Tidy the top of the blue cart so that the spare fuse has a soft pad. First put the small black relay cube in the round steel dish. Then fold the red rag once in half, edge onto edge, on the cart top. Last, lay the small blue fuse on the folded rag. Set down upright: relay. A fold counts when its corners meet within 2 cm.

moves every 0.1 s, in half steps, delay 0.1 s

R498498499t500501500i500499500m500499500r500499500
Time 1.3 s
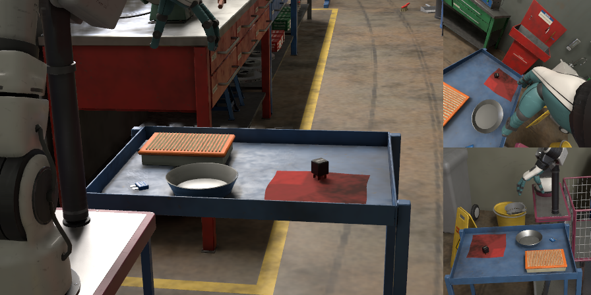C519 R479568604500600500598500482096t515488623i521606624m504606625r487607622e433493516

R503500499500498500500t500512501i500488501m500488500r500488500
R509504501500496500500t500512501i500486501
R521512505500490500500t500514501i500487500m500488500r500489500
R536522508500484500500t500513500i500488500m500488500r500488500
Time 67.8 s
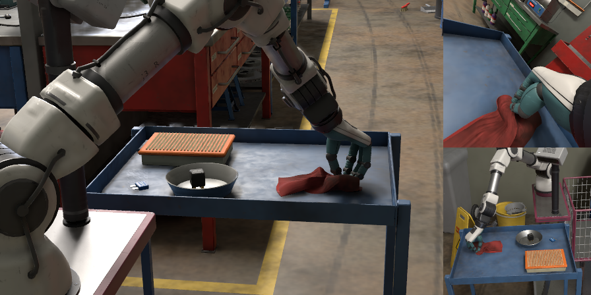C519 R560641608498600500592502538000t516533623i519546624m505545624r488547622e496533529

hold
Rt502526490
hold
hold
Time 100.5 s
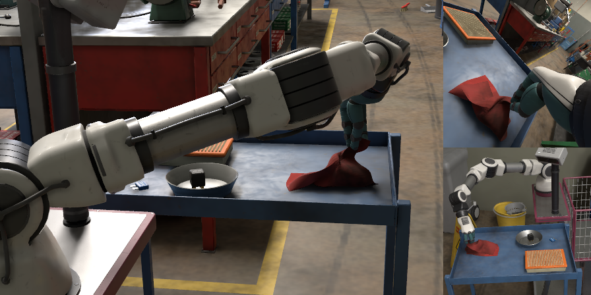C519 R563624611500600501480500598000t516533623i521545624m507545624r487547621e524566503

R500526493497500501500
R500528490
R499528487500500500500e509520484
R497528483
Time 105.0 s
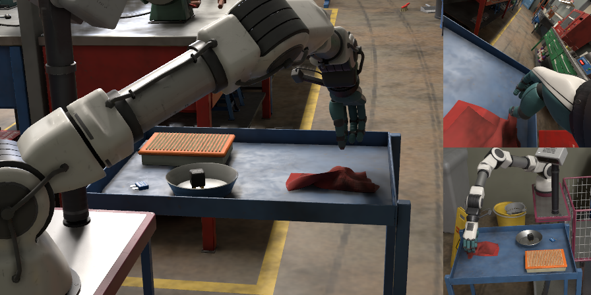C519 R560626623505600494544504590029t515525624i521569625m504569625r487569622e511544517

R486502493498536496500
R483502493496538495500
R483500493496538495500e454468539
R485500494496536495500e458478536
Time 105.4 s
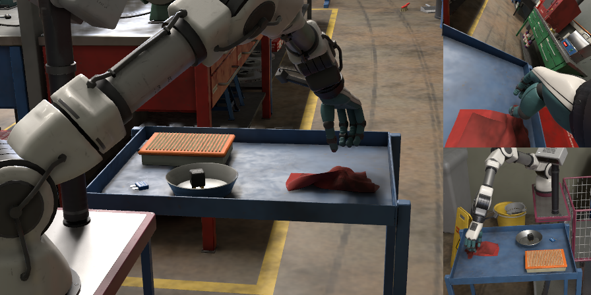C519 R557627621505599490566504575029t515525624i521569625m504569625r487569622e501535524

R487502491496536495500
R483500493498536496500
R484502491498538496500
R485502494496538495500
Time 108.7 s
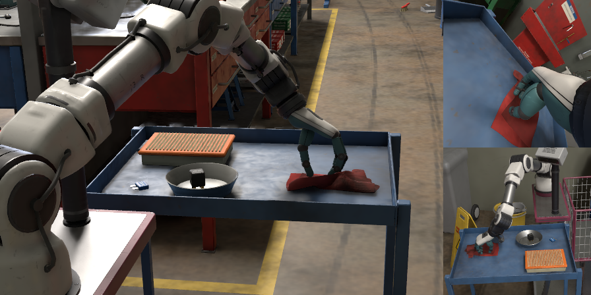C519 R548640615497597475599499484029t515525624i521569625m504569625r487569622e482547552

R498498499
R498500499
R497502498
R497504498
R497504498500498500500i501500500
Rt501500501
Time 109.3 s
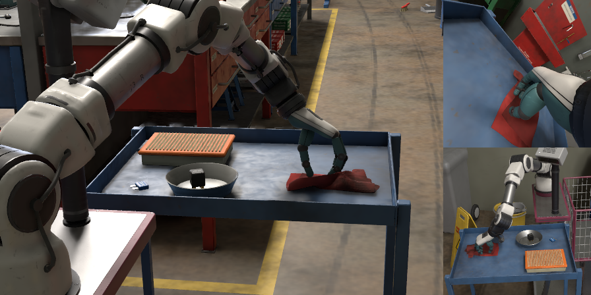C519 R548640615497597476599499484029t515525624i520569625m504569625r487569622e482547552

R497502498
hold
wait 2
R499504497500500500500
R499504497501500503500t501499500
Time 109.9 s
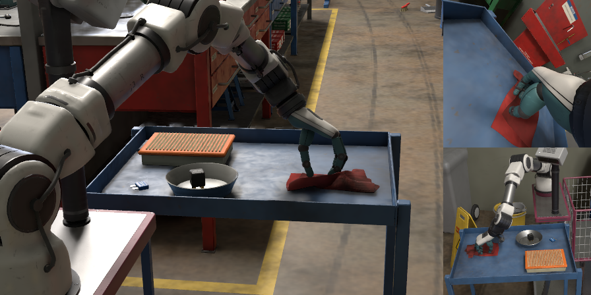C519 R548640615497597476599499485028t515525625i521569625m504569625r487569622e482547552

hold
R497504498502500501500
hold
hold
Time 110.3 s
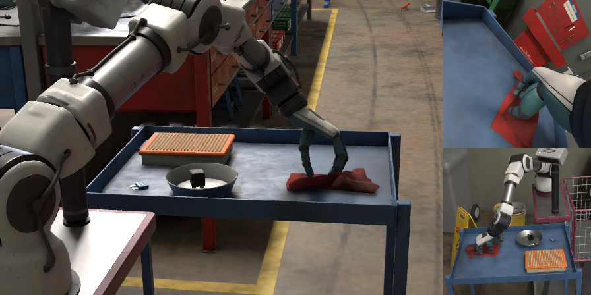C519 R548640615496597477599501485029t515525625i521568625m504569625r487569622e483547552

Ri500501501
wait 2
Ri500502500
Rt501500499
hold
R497502498497500501500
R497504498t501500500
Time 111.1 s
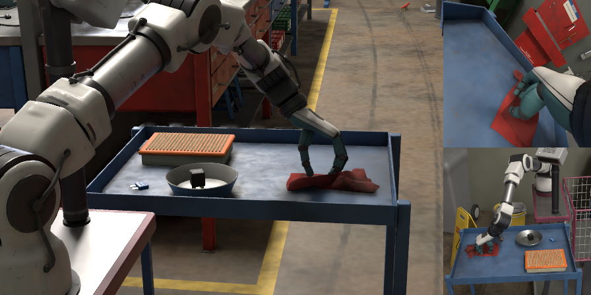C519 R548640615496597476599500485029t515525624i521569625m504569625r487569622e483547552

Rt500502500i500499500r500495500
Rt500507499i500497499m500499500
Rt501511498i500494499m500498500
hold
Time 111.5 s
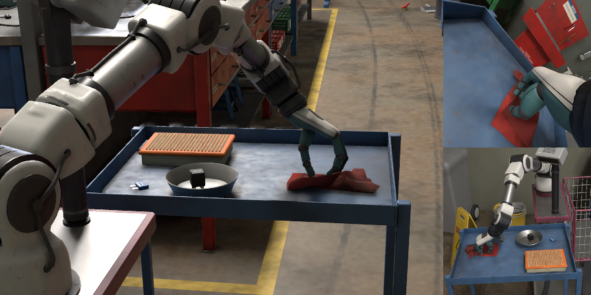C519 R548640615496597476599500485022t515530623i521567625m504568625r487564622e483547552

Rt501504500m500498500r500498500
Rt500499501i500498500r500498500
Rt499497501r500497500
Rm500499500
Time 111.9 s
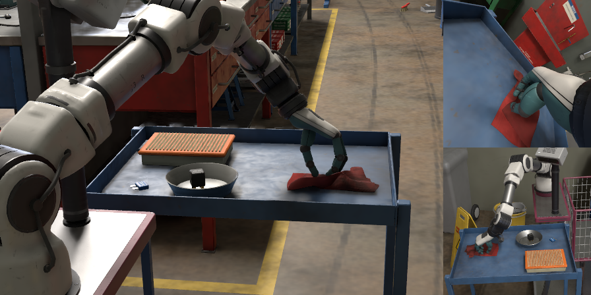C519 R548640615496597476599500485017t516534623i521565625m504566625r487562622e483547552

Rt500497501
Rt500497501i500499501
Rr500499500
hold
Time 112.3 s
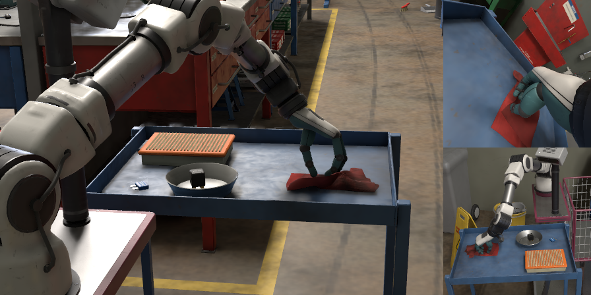C519 R548640615496597476599500485019t515531624i520565625m504565625r487561622e483547552

R495504497m500499500r500499500
Rr500499500
Rr501500500
R495504497498500499500t500496501i500502500m500503501r500505500
Rt500491501i500507500m500508501r500510500
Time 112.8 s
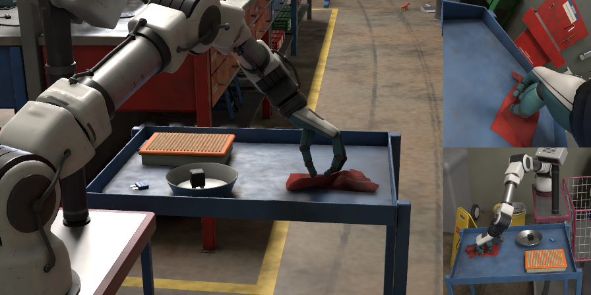C519 R548640615496597476599500485019t515530624i521565625m504564625r488560622e482547552

R495502497500500500500t500490500i500509500m500509500r500513500
Rt500490500i501509500
Rt501491500i501507500r500505500
hold
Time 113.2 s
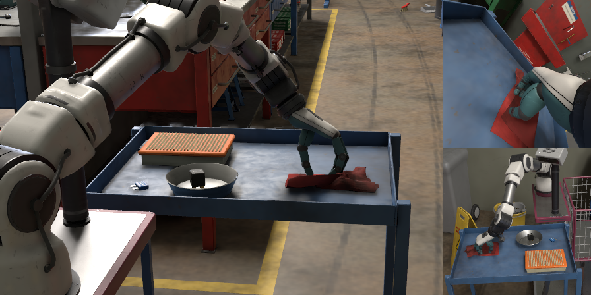C519 R548640615497597476599499485035t514522624i521572625m504573625r488573622e482547552

Rt501494501i500504501
Rt501493501i500506501m500502501r500502500
Ri500507501
Rm500502500
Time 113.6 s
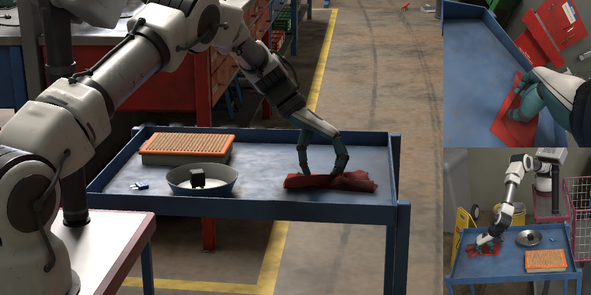C519 R548640615497597476599499485042t514518624i521574625m504575626r488575622e482547552

Rt502496500i501507500
hold
hold
Ri500506501
Rt501502500i500501501m500499500r500495500
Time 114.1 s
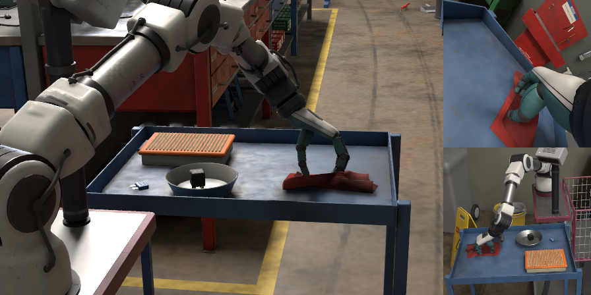C519 R548640615497597476599500485045t515516624i521576625m504576625r488576622e482547552

Rt501507499i500497500m500498499
Rt501512498i500494499m500496499
Rt500509499r500498500
Rt500504500i500496500m500498500r500498500
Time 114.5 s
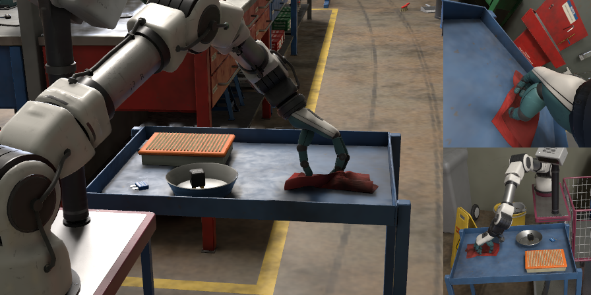C519 R548640615497597476599499485032t515526623i521572625m504573624r488571622e482547552

Rt500500501r500497500
Rt500498501m500499501
R497502498i500499500r500498500
R497504501490502500500m500499500r500498500
R496504502483502500500i500499500m500499500r500498500
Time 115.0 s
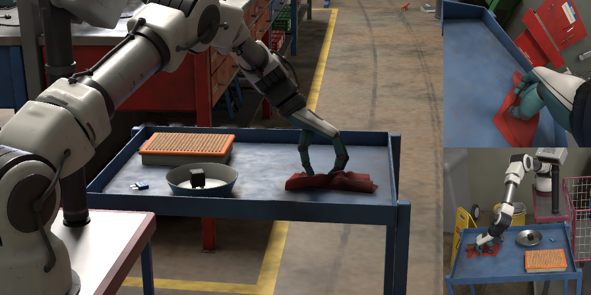C519 R548640615497597475599499485031t515525624i521572625m504571625r488567622e482549553

R496506499486500500500
Rt500498500
Rt500496500i500501500m500501500r500502500
Rt500493501i500504500m500505500r500508500
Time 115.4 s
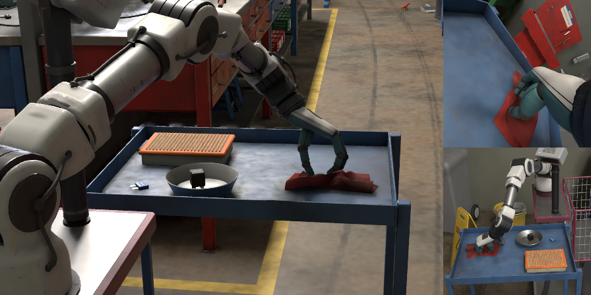C519 R548640615497595468599497485031t515525624i521571625m504571625r488566622e481552555

Rt501491501i500507501m500507500r500512500
Rt501492501i500507501m500506500r500510500
Rt502492501i500507501
Rt502493500i501507500
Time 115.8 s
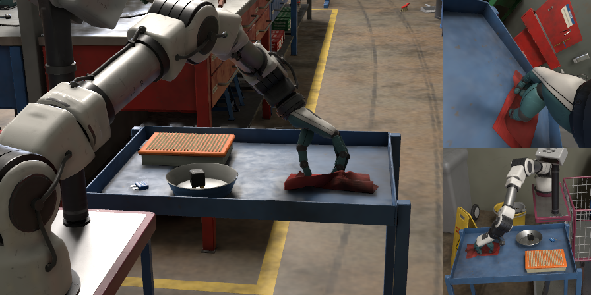C519 R548640615497595468599498485042t514519624i521574625m504578625r488578622e481552555

Ri501507500
Rt503493500i501507500
Ri501508501
Rt503492501i501510501m500502500r500502500
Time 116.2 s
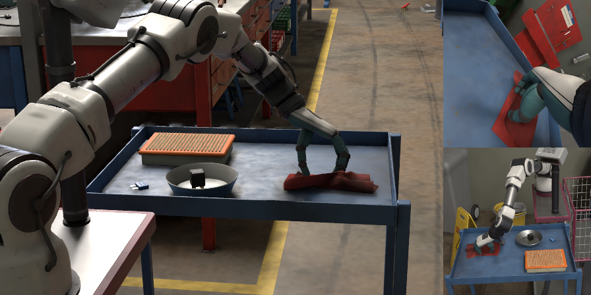C519 R548640615497595467599498485046t514516624i521576625m504578625r488579622e481552555

Rt503491501i501511501
Rt503492501i501511501
Ri501511500
Rt504492500i501513500m500503500r500503500
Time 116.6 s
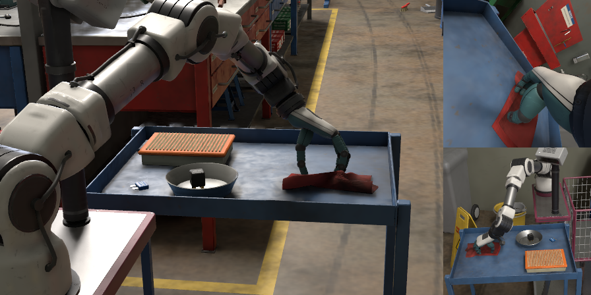C519 R548640615497595467599498485051t514513624i521578625m504580625r488580622e481552555

Rt504492500i501513500
R497504498r500502500
hold
Rt503497500i500506499r500498500
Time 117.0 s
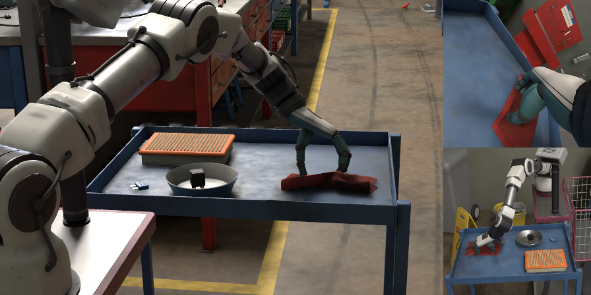C519 R548640615497594467599498485059t515510624i521585626m504583625r488583622e481552555

Rt501506500i500499500m500498500r500496500
Rt501512500i500495500m500497500r500496500
Rt502518499i500489500m500496500
Rt502514499m500496500r500498500
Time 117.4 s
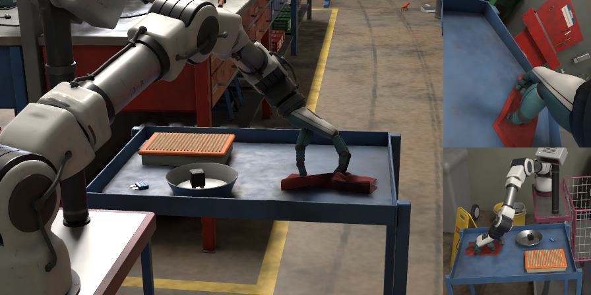C519 R548640615497595467599498485052t514515624i521584625m504580625r488579622e482552555

Rt502507499i500492500m500496500r500495500
Rm500495500r500493500
Rt501499500
Rr500496500
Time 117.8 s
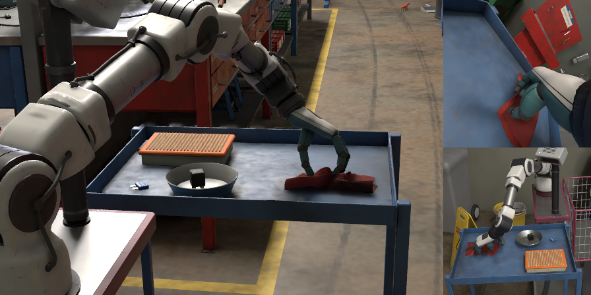C519 R548640615497595467599497484038t515524623i521579626m504575625r488573622e481552555

R498496499500500500500
Rt501498501i500497500r499500500
R496494499t500494501i500501500m500503500r500505500
R494488498t500491501i500504500m500506500r500509500
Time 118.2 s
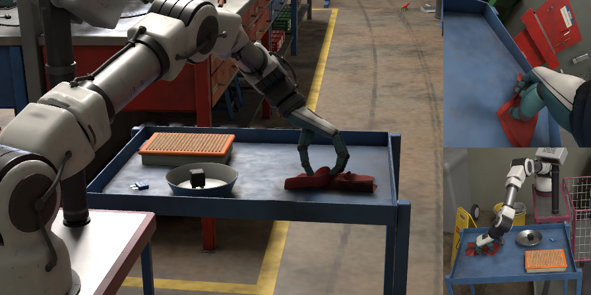C519 R548640615497595467599497485037t515523624i521576626m504574625r487571622e481552555

R497480498t500491500i500504500m500506500r500508500
R499474497t500495500r500505500
R498474499
R497482498
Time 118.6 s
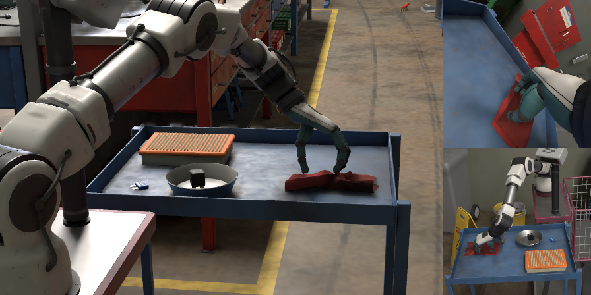C519 R548637615497595467599497485051t515514624i521580626m504580625r487580622e481549555

R498492499
R498496499
hold
Rt500503500i500499500m500499500r500499500
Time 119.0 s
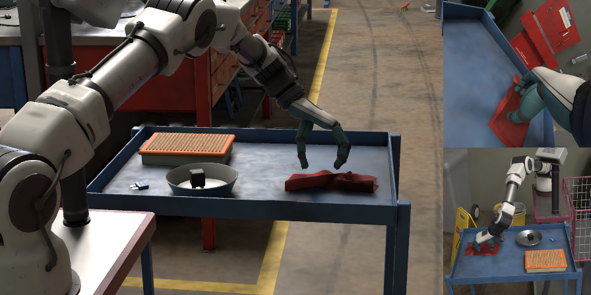C519 R548635615497594467599497484052t515513624i521580626m504580625r487581622e481549554

R500494500502498501500t500505500i500498500r500495500
R502490501504496501500t501515498i500492499m500496499
R506482502509490501500t500506500i500497500m500498500
R512474504513482502500t501515497i500491499m500494499
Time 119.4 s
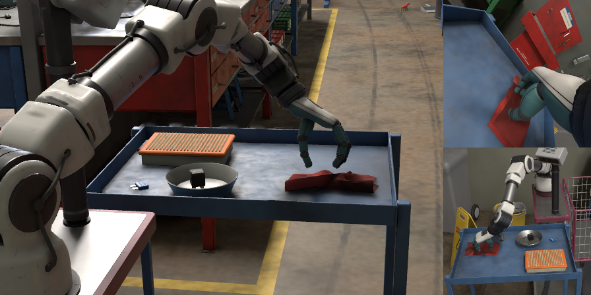C519 R548634615498595470599499488037t515524624i521574625m504577625r487576622e481547553

R520470506518476503500t500494501i500501501m500498501
R524470507520472502500i500502500
R524476507518468503500
R520480509512464504500
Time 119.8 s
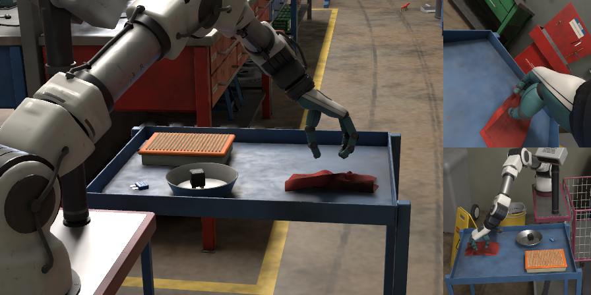C519 R554629618501598482600501509041t515519624i521575625m504575626r487576622e484538545

R519484508509462504500
R520488506509462504500
R521490508509462504500
R520492509508462503500
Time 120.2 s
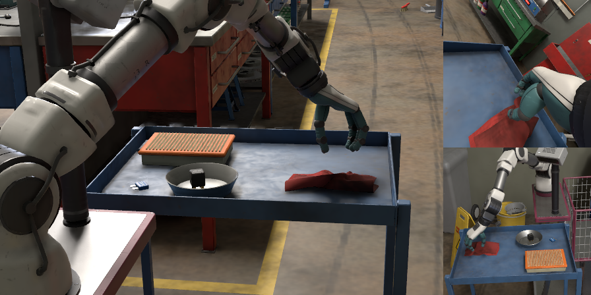C519 R558627620502599489593502536042t515519625i521575625m504575626r487576622e490535537

R523492509508462503500
R520492509508462503500
R521492508509462504500
R523492509508462506500
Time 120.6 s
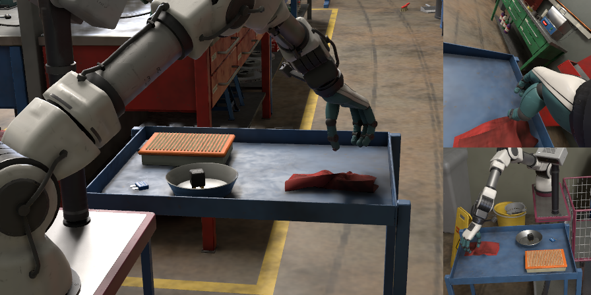C519 R563626622502600494579502561042t515519625i521575625m504575626r487576622e498537529

R521494508507466505500
R519494508508470503500
R514494505506476502500
R509496501503484502500
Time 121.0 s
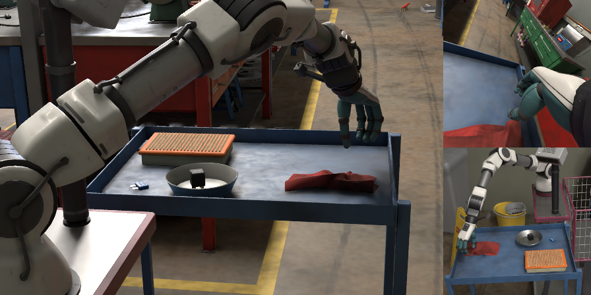C519 R568626624500600499564501577042t515519625i521575625m504575626r487576622e508544522

R503494502502492501500
hold
hold
hold
hold
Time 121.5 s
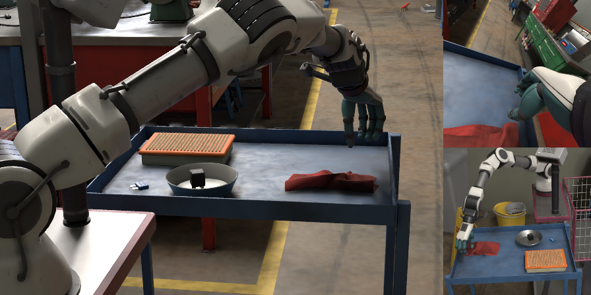C519 R568625625500600500561501579042t515519625i521575625m504575626r487576622e509546521

hold
R494498501
hold
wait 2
R499498497500494500500t500506500i500493500m500494499r500495500
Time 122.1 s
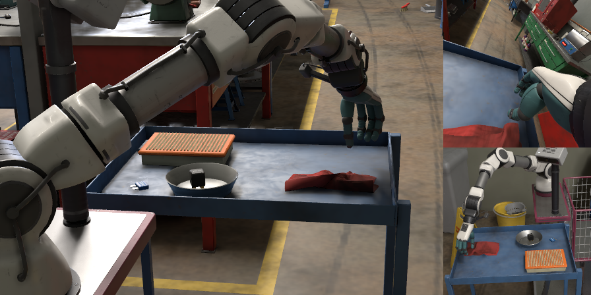C519 R568626625500600500561501579042t515519625i521575625m504575626r487576622e509546521

R499500494500488500500i500490500
R501504488501482498500t500505500i500496500m500494500r500495500e527522472
R500506483501474498500t500505500i500497500m500495500r500495500e533532462
R501508481500468500500t500503499i500498500m500499500r500496500e537540460
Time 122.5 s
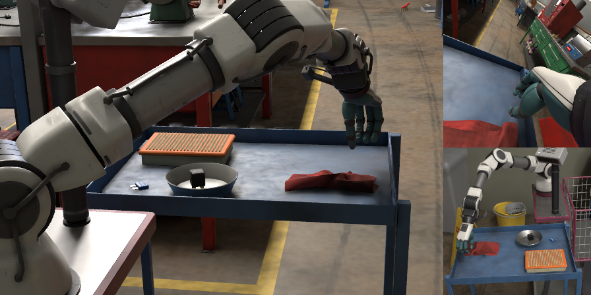C519 R568627623500600500550500587028t515525625i521568625m504568625r487569622e514550516

R498508482500464500500t501513497i500492498m500498499r500497500e534544465
R501508481502462501500t500504499i500498500
R502508480502464501500t500510498i500496499m500496499
R502508480500466500500t499498501i500501501m500500501
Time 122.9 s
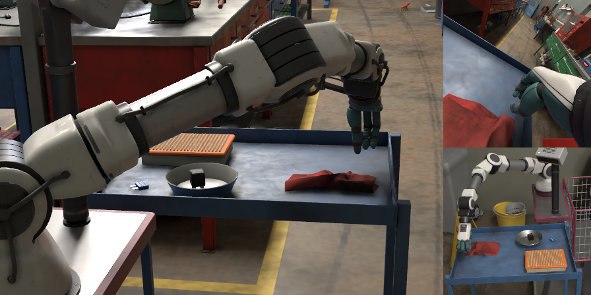C519 R569629619500600500525500597015t516534623i521563625m504565624r487566622e520559509

R500506483500468500500t499494502i500503501m500500501
R499504487500476500500
R498502492500486500500
hold
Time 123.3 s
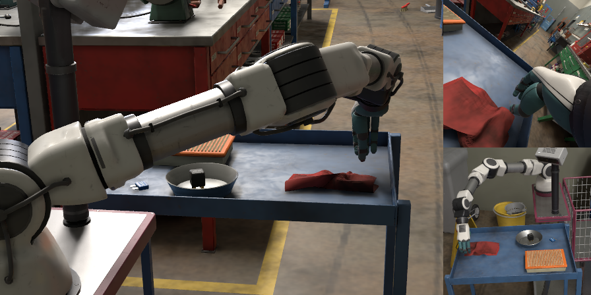C519 R569631616500600500508500600022t515528625i521565626m504566625r487566622e523566507

R498498499
hold
hold
R496496492t500495500i500505500m500505500r500505500
R495496482t500494500i500506500m500506500r500506500
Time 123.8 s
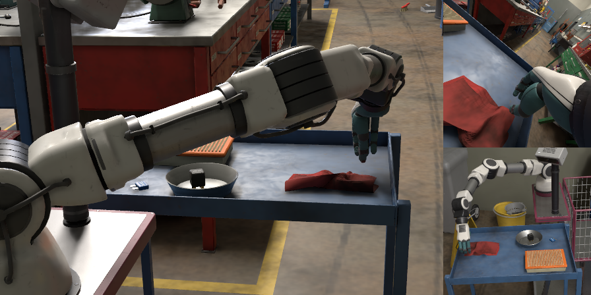C519 R569631616500600500507500600025t515527625i521567626m504567625r487568622e523566506

R494494467500504500500
R493494454
R492492441500506500500
R491494435500506500500
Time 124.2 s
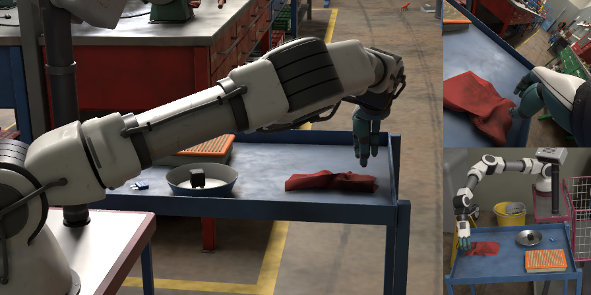C519 R568631607500600500510500599034t515523625i521572626m504571625r487572622e524560496

R490500434500506500500
R491512440499506502500e504484442
R494526457
R497536476500502500500
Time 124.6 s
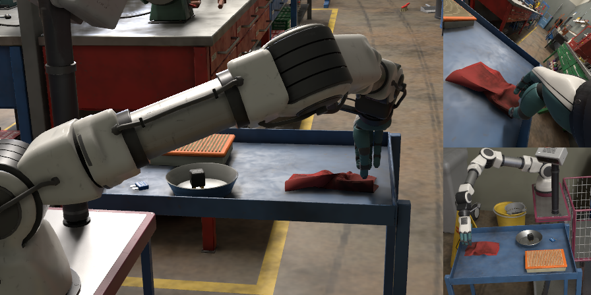C519 R567633595500600500514500599034t515522625i521572626m504571625r487572622e525556485

R497534491
R498520496
R498508499
hold
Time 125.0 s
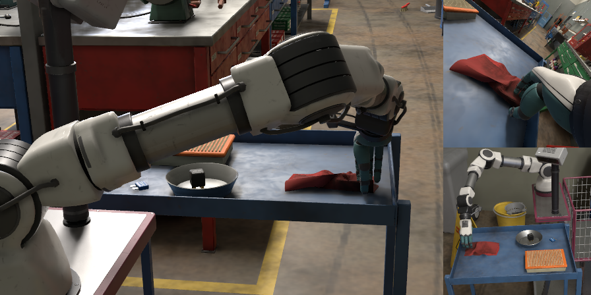C519 R566639593500600500515500599034t515522625i521572626m504571625r487572622e525558484

R499498502
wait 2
R498496499
hold
R499496497
hold
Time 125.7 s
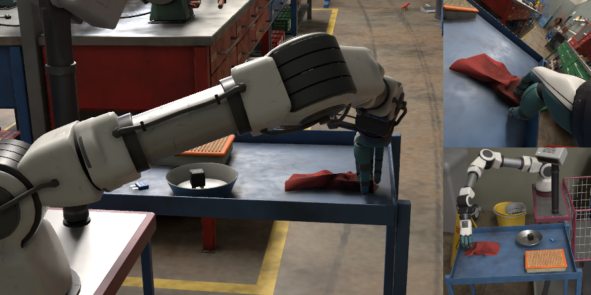C519 R567639593500600500514500599034t515522625i521572626m504571625r487572622e525558484

hold
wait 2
R499498502t500507500i500494500m500495500r500495500
hold
Rt500507500i500494500m500495500r500495500
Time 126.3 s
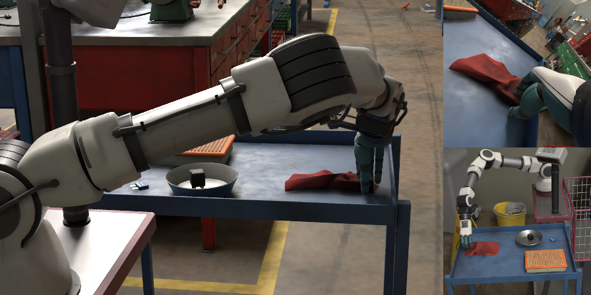C519 R567639593500600500514500599025t515527625i521567626m504568625r487568622e525558484

Rt500505500i500494500m500495500r500495500
Rt500505500i500494500m500495500r500495500
Rt500505500i500494500m500495500r500495500
Rt500505500i500494500m500495500r500495500
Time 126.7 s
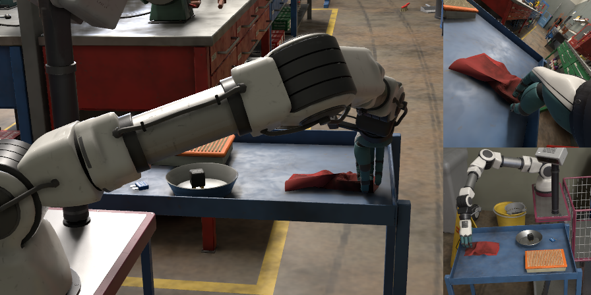C519 R567639593500600500515500599012t515534625i521560626m504562625r487562622e525558484

Rt500505500i500494500m500495500r500495500
Rt500506500i500493500m500495500r500494500
Rt500506500i500493500m500494500r500494500
Rt500507500i500492498m500494500r500494500
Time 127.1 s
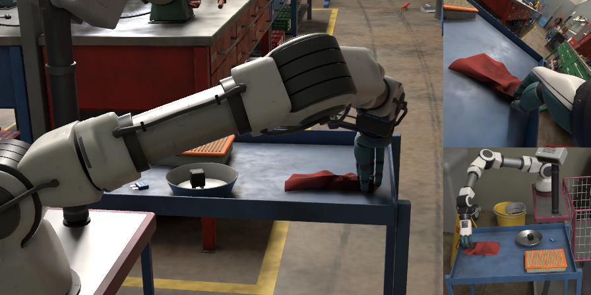C519 R567639593500600500515500599001t515538625i521554627m504556626r487555622e525558484

Rt500508499m500494499r500494500
Rt500504498i500496499m500492499r500494500
Rt501510497i499495498m501496498
Rt502519494i499490497m501495497
